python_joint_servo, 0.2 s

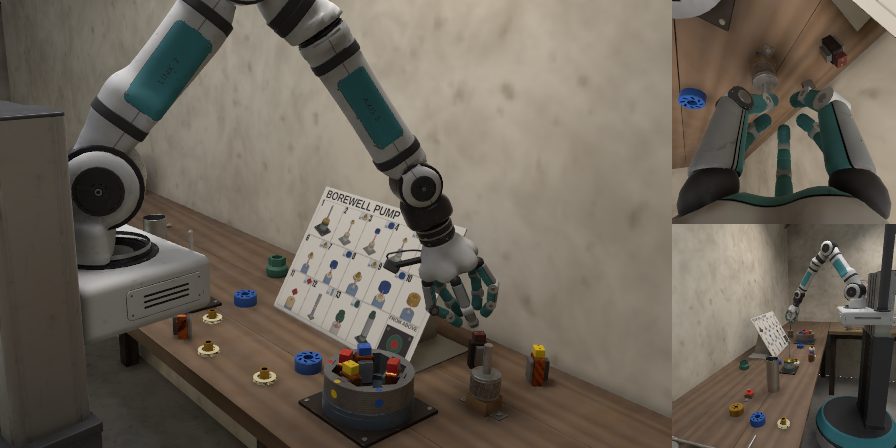R joints 33 28 117 1 9 -4, 542 -313 170, 37 -23 -90, 78 -44 43, 34, tips 0 -25 147, 24 -8 147, 15 20 147, -15 20 147, -24 -8 147. Torso joints 724. Base. Camera -412 -896 638, 70 66 -28, 69 -72 2
arm.servo_j([0.578, 0.492, 2.038, 0.019, 0.162, -0.075])
arm.gripper.move(0.034)
arm.move_thumb(0.000, -0.025, 0.147)
arm.move_index(0.024, -0.008, 0.147)
arm.move_middle(0.015, 0.020, 0.147)
arm.move_ring(-0.015, 0.020, 0.147)
arm.move_little(-0.024, -0.008, 0.147)
torso.move(0.724)
base.move(0.000, 0.000, 0.000)

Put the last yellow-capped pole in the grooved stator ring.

arm.servo_j([0.572, 0.638, 1.781, 0.008, 0.326, 0.077])
arm.move_little(-0.024, -0.007, 0.147)
